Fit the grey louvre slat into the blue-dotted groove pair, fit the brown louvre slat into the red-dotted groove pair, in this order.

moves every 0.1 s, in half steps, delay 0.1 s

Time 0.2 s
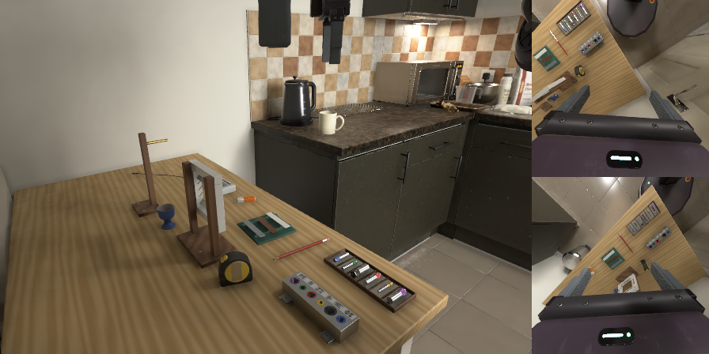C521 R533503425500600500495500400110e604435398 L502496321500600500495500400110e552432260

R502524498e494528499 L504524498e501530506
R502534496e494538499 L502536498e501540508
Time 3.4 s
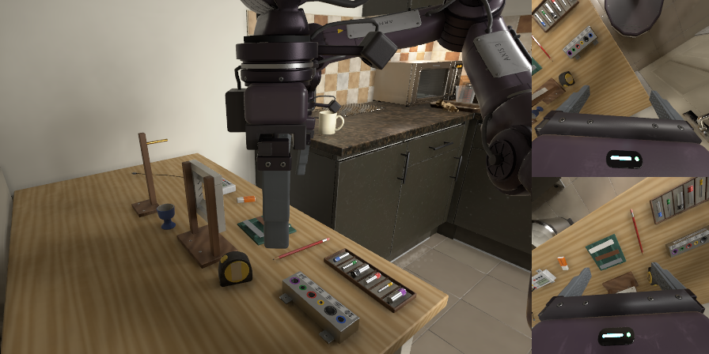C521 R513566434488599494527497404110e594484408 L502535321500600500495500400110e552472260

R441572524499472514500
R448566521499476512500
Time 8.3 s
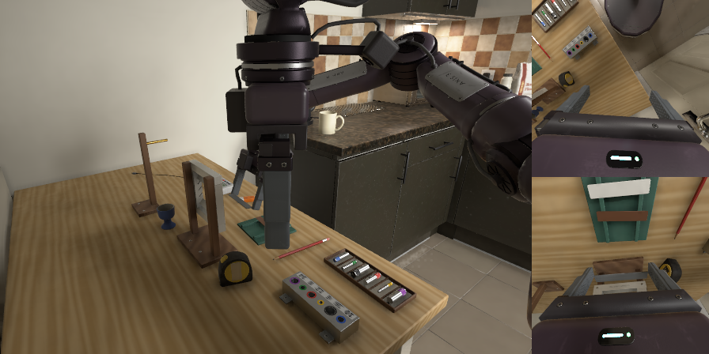C521 R481588435467592477557500418100e574503417 L502535321500600500495500400110e552471260

R454482475493498511500
R472492479
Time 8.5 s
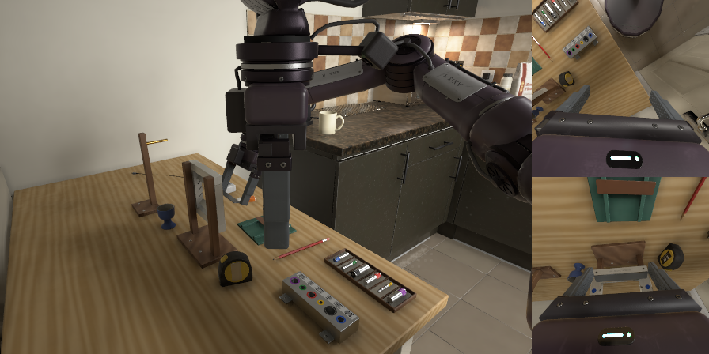C521 R474584432462588472558500419100e572504417 L502535321500600500495500400110e552471260

R485494486
R495496491
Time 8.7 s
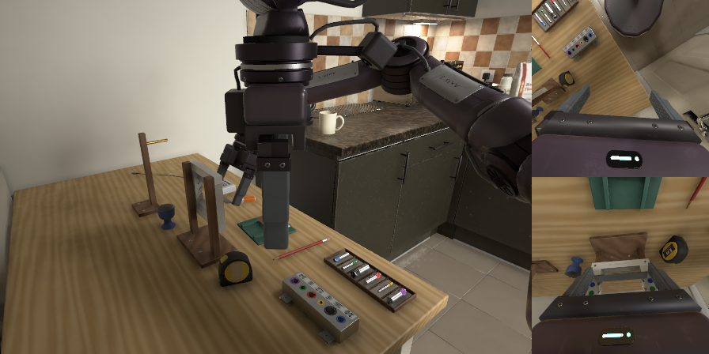C521 R470584430460587471559500419100e570504416 L502535321500600500495500400110e552471260

hold
hold
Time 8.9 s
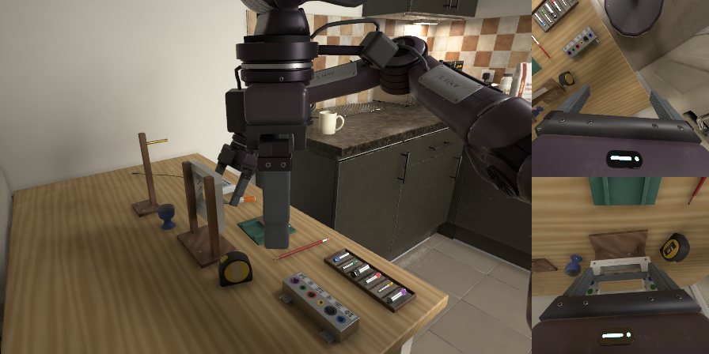C521 R469583429460587471559500419100e569504416 L502535321500600500495500400110e552471260

hold
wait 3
R498500496
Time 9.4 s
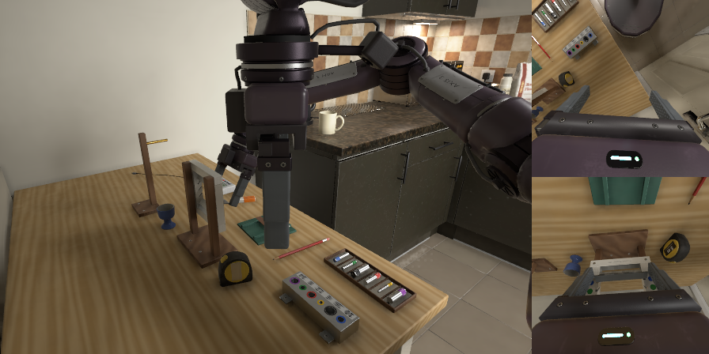C521 R469584429460587471559500419100e569504416 L502535321500600500495500400110e552471260

R494502495
R493502493
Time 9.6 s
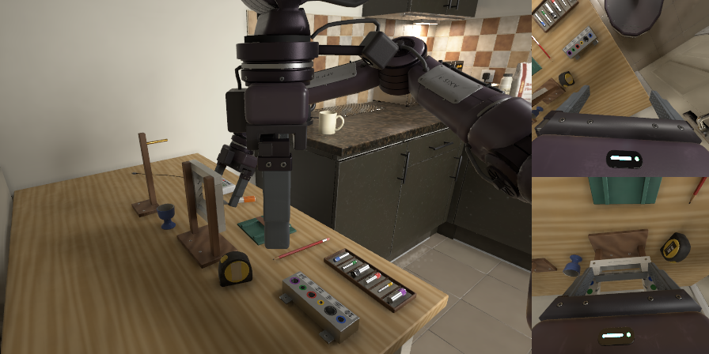C521 R468584429460587471559500419100e568504416 L502535321500600500495500400110e552471260

R495500493
R498494496500502500500
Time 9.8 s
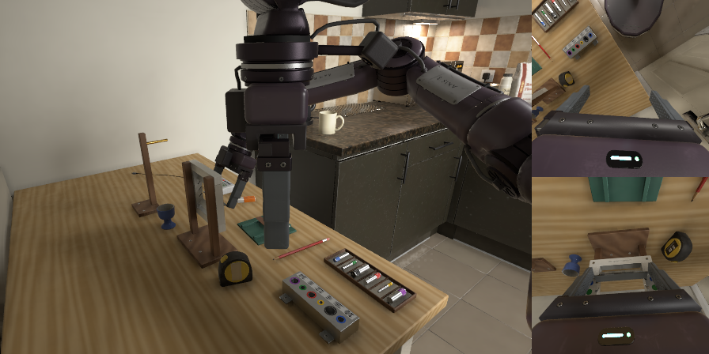C521 R468584429460587471559500419100e568505416 L502535321500600500495500400110e552471260

R502490498
R502486496
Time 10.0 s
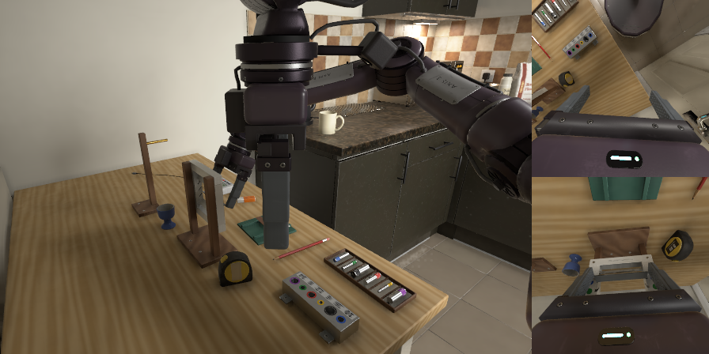C521 R467584429460587471558500419100e568505415 L502535321500600500495500400110e552471260

R500486496
R499486494498500502506
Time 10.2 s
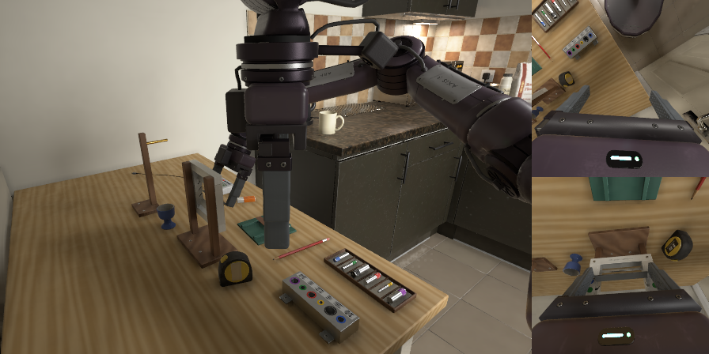C521 R467583429460587471558500419100e568504415 L502535321500600500495500400110e552471260

R497486494
R495486491 L502500496
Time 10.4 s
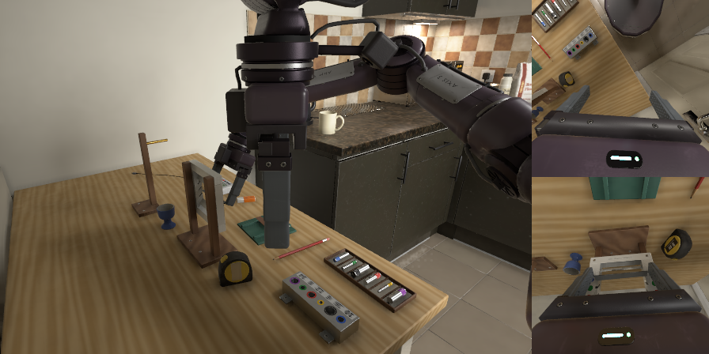C521 R467582429460587471558500419100e568504415 L502535321500600500495500400110e552471260

R493488491
R493494489
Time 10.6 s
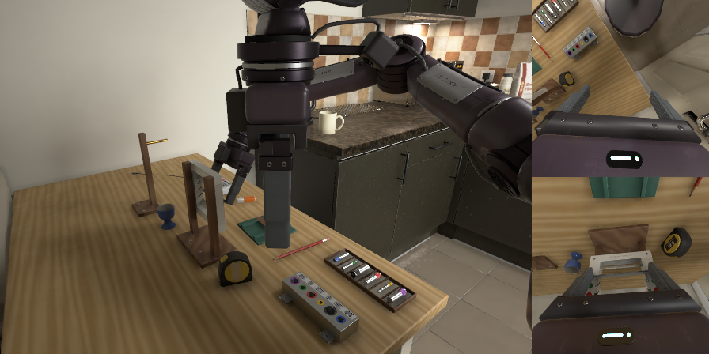C521 R467581428460587471558499418100e567503415 L502535321500600500495500400110e552471260

R493498489
R493502489
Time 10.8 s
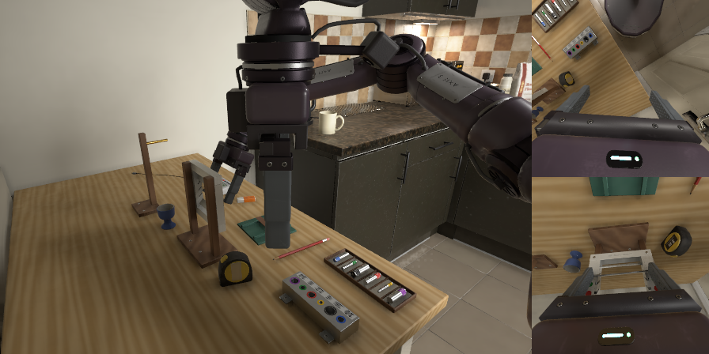C521 R466581428459587471558500418100e567503415 L502535321500600500495500400110e552471260

R495504491
hold
